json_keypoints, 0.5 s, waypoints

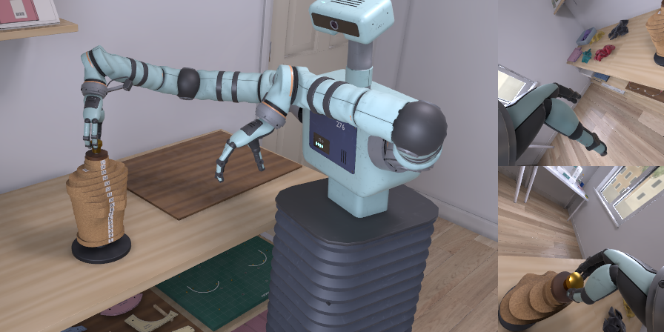R 603 -314 1078, 0 1 -100, 55 83 0, 27, tips 12 19 105, 18 59 106, 3 58 106. L 431 119 1156, 0 0 -100, -100 0 0, 81, tips 13 10 103, 18 -89 104, 3 -90 105. Base. Camera 984 1028 1668, -48 -77 -42, -86 51 6
{"right": {"points": [603.6, -314.9, 1197.8, 590.1, -333.4, 1077.7, 616.0, -294.7, 1077.9], "thumb": [11.9, 19.4, 104.6], "index": [17.9, 59.2, 105.9], "middle": [3.3, 57.9, 105.5]}, "left": {"points": [431.3, 118.5, 1275.5, 381.1, 118.6, 1155.5, 481.7, 118.6, 1155.6], "thumb": [12.8, 10.3, 103.3], "index": [17.8, -89.1, 104.2], "middle": [3.4, -89.6, 105.2]}, "base": [0.0, 0.0, 0.000]}

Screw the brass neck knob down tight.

{"right": {"points": [603.3, -315.3, 1196.7, 587.1, -314.1, 1076.8, 617.8, -314.2, 1076.6], "thumb": [14.5, 31.9, 101.6], "index": [17.7, 50.5, 103.8], "middle": [3.3, 54.2, 104.1]}, "left": {"points": [431.1, 118.5, 1275.6, 380.8, 118.6, 1155.6, 481.4, 118.5, 1155.6]}, "base": [0.1, 0.0, 0.000]}
